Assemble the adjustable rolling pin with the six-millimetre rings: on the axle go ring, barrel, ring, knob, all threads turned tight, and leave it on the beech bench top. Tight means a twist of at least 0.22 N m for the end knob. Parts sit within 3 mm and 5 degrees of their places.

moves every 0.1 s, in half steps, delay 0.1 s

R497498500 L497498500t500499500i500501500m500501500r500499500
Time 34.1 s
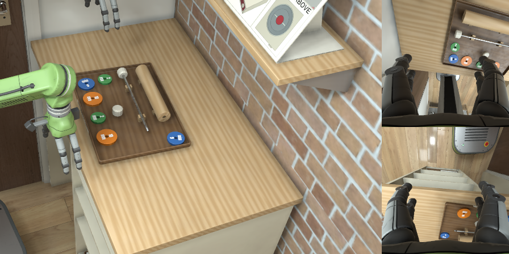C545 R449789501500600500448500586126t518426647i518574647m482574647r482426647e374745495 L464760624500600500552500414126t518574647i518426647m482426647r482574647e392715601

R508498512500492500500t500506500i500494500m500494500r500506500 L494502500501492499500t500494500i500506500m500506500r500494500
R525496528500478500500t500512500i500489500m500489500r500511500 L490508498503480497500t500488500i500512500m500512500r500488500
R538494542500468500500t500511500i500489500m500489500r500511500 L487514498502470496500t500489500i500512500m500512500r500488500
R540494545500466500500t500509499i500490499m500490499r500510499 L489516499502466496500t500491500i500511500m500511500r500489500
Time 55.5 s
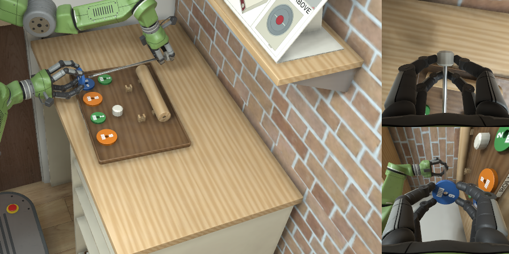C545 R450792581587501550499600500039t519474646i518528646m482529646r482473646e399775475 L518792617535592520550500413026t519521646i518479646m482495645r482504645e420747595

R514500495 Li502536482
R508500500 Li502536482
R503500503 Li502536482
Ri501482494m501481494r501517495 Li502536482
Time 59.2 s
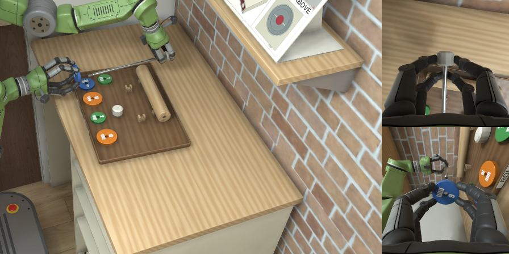C545 R445791584587501550499600499039t518473646i518528646m482528646r482473646e400776478 L518792617535592520550500413026t518521646i518479646m482495645r482504645e420747595

Ri501481494m501481494r502517495
Ri502481494m501481494r502517495
Ri502481495m501481494r502517495
Ri502481495m502481494r502517495
Ri502481495m502481494r502517495
Ri502481495m502481494r502517495
Ri502481494m502481494r502517495
Ri502481494m502481494r502517495
Ri502481494m502481494r502517495
R499498499i502481495m502481494r502517495
R507500493i502481495m502481494r502517495
R519502488i502481495m502481494r502517495
R526502484499502499500i502481495m502481494r502517495
R525500486i502481494m502481494r502517495
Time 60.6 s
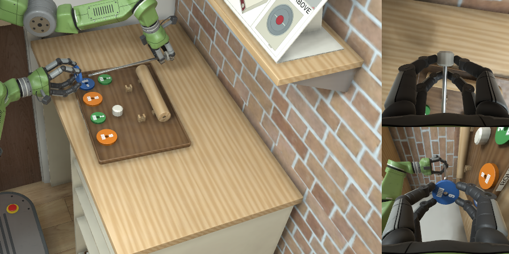C545 R448792583587501550499600499039t519473646i518528646m482528646r482473646e399775476 L518792618535592520550500413026t518521646i518479646m482495645r482504645e420747595

R520500493i502481494m502481494r502517495
R514500498501500499500i502481495m502481494r502517495
R507500502i502481495m502481494r502517495
Ri502481495m502481494r502517495
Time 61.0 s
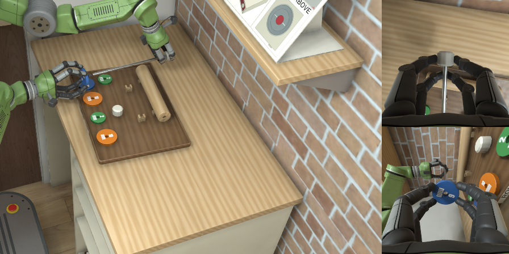C545 R453792581587501549499600499039t519473646i518528646m482528646r482473646e398775475 L518792617535592520550500413026t518521646i518479646m482495645r482504645e420747595

R499498501i502481495m502481494r502517495
Ri502481494m502481494r502517495
Ri502481494m502481494r502517495
Ri502481494m502481494r502517495
Ri502481495m502481494r502517495
Ri502481495m502481494r502517495
Ri502481495m502481494r502517495
Ri502481495m502481494r502517495
R500500500i502481494m502481494r502517495
Ri502481494m502481494r502517495
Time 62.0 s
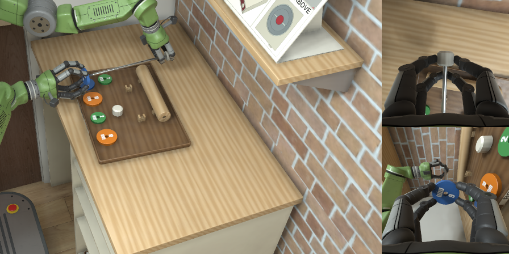C545 R453792581587501549500600500039t519473646i518528646m482528646r482473646e397775475 L518792617535592520550500413026t518521646i518479646m482495645r482504645e420747595

R501500501i502481495m502481494r502517495
R503500503i502481495m502481494r502517495
R507498505i502481495m502481494r502517495
R507498505i502481495m502481494r502517495
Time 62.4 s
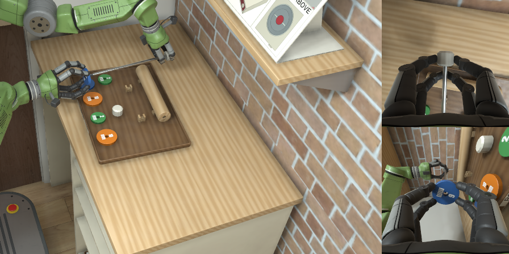C545 R454792582587501549500600499039t519473646i518528646m482528646r482473646e397775476 L518792617535592520550500413026t518521646i518479646m482495645r482504645e420747595

R505498506i502481494m502481494r502517495
R507500505i502481494m502481494r502517495
R507500505i502481494m502481494r502517495
R507498505i502481495m502481494r502517495
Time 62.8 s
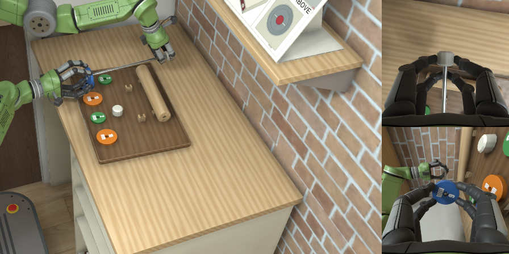C545 R456792583587501549500600500039t519473646i518528646m482528646r482473646e396776477 L518792617535592520550500413026t518521646i518479646m482495645r482504645e420747595

R507498505i502481495m502481494r502517495
R507498505i502481495m502481494r502517495
R505500506i502481495m502481494r502517495
R505498506i502481494m502481494r502517495 Lt501476489i499535483
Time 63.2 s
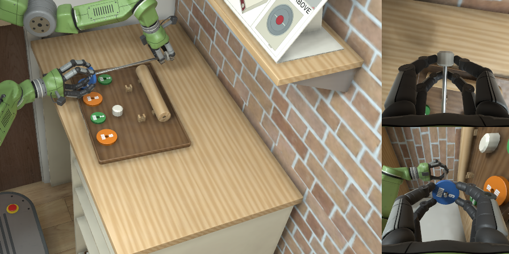C545 R458792584587501549500600500039t519473646i518528646m482528646r482473646e396776478 L518792617535592520550500413026t518521646i518479646m482495645r482504645e420747595

R507498505i502481494m502481494r502517495 Li499535483
R508498506i502481495m502481494r502517495 Li499535483
R508500506i502481495m502481494r502517495 Li499536482
R507500505i502481495m502481494r502517495 Li499536482
